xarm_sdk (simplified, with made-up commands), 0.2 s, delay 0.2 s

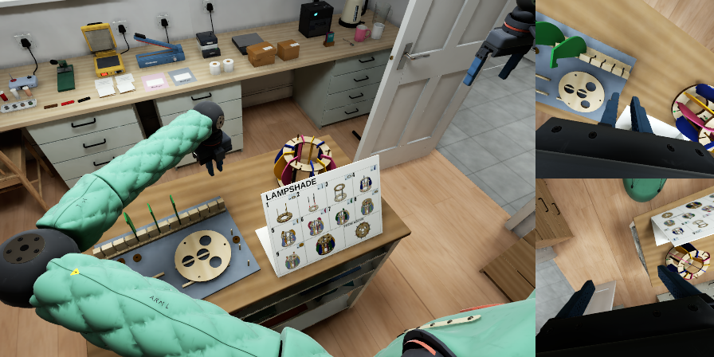R 630 -392 537, 0 0 -100, 0 100 0, 110. L 782 342 233, 0 0 -100, 37 -93 0, 21. Base. Camera 107 410 970, 61 -22 -76, -31 -95 3
right.set_servo_cartesian([629.6, -392.2, 536.7, 179.9, -0.1, -180.0])
right.set_gripper_position(850)
left.set_servo_cartesian([781.8, 341.5, 233.3, 179.8, -0.1, 21.8])
left.set_gripper_position(163)
base.move(0.0, 0.0, 0.0)

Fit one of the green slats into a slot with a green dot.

right.set_servo_cartesian([629.7, -391.3, 536.2, 180.0, -0.1, -180.0])
left.set_servo_cartesian([783.4, 459.7, 229.4, 179.8, -0.3, 13.5])
left.set_gripper_position(186)
